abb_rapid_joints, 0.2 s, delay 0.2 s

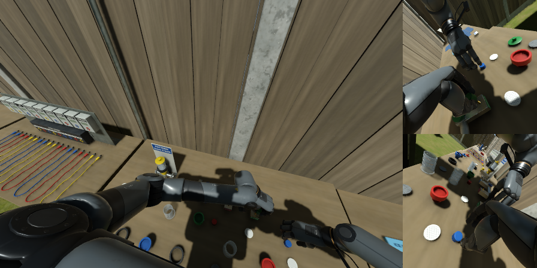R joints 1 82 -43 113 106 -35 -75, 344 -311 64, 0 0 -100, 20 98 0, 37, tips 17 20 124, 26 73 125, 6 74 124, -15 74 121. L joints 39 14 -73 88 51 -48 -16, 408 -173 85, 0 -2 -100, -2 100 -2, 16, tips 17 -30 123, 25 -59 124, 6 -65 126, -13 -55 121. Torso joints 835. Base. Camera 130 24 775, 70 21 -68, 29 -96 0
T_ROB_R: MoveAbsJ [0.6,81.7,-43.2,113.1,106.3,-35.3,-75.5], vmax, fine, tool0;
T_ROB_R: g_MoveTo 36.8;
T_ROB_R: Set_thumb [16.6,20.3,123.8];
T_ROB_R: Set_index [25.9,73.4,124.9];
T_ROB_R: Set_middle [5.6,73.8,124.2];
T_ROB_R: Set_ring [-15.0,74.3,121.2];
T_ROB_L: MoveAbsJ [38.8,14.4,-72.5,88.2,50.8,-47.8,-16.2], vmax, fine, tool0;
T_ROB_L: g_MoveTo 15.9;
T_ROB_L: Set_thumb [16.6,-29.7,123.1];
T_ROB_L: Set_index [24.6,-59.2,124.1];
T_ROB_L: Set_middle [5.6,-64.9,125.9];
T_ROB_L: Set_ring [-13.3,-55.4,121.3];
Set_torso [835.3];
Set_base [0.0,0.0,0.0];

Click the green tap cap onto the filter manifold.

T_ROB_R: g_MoveTo 37.0;
T_ROB_R: Set_thumb [16.6,19.9,123.8];
T_ROB_R: Set_index [25.6,73.6,124.9];
T_ROB_R: Set_middle [5.6,73.9,124.2];
T_ROB_R: Set_ring [-15.5,74.6,121.2];
T_ROB_L: MoveAbsJ [37.8,14.8,-73.1,88.0,50.2,-46.9,-16.6], vmax, fine, tool0;
T_ROB_L: g_MoveTo 0.6;
T_ROB_L: Set_thumb [19.5,-51.4,116.4];
T_ROB_L: Set_index [23.6,-48.6,120.0];
T_ROB_L: Set_middle [5.6,-53.6,121.8];
T_ROB_L: Set_ring [-13.5,-55.3,121.3];
